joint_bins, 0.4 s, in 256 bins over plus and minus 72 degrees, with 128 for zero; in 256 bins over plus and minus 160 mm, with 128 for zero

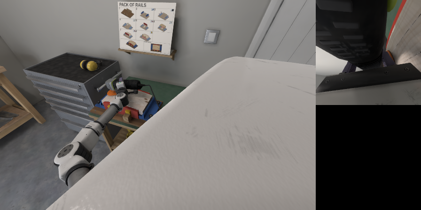R joints 1 70 85 72 11 -32 -1, 894 -514 185, 76 -64 -11, -17 -4 -99, 61. Torso joints 668. Base. Head -52 42. Camera 223 -66 666, 46 -58 -67, -79 -62 0

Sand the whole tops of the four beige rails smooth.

128 126 128 134 133 123 129 118 128 128 128 128 128 128
